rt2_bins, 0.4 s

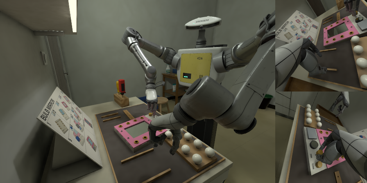R 490 -48 66, 0 0 -100, 69 72 0, 7, tips 16 35 134, 17 66 135, 7 49 68, -11 47 60. L 722 221 120, 0 0 -100, -28 96 0, 27, tips 14 -20 134, 16 -81 135, 7 -47 81, -11 -43 71. Base. Camera 1000 444 426, -59 -75 -29, -77 63 -5

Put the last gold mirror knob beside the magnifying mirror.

0 128 128 127 128 128 128 255 128 128 128 128 128 128 128 128 128 128 128 128 128 128 128 128 128 128 188 128 128 128 128 128 128 128 128 128 128 128 128 128 128 128
